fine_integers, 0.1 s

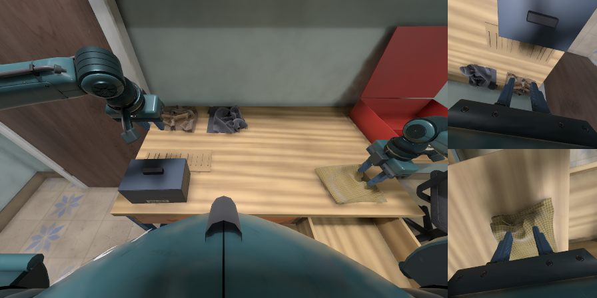R 393 -487 827, 0 1 -100, -100 -1 0, 42. L 464 204 987, 43 1 -90, -1 100 0, 32. Base. Head 0 49. Camera 107 0 1291, 66 0 -75, 0 -100 0
39299,-48744,82740,-22274,22099,69,4194,46432,20411,98746,-131,26994,64,3194,0,0,0,-12,8511

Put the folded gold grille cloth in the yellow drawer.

39398,-48843,81140,-22272,22110,51,4194,46431,20415,98744,-132,26996,67,3194,1,3,1,-2,8503
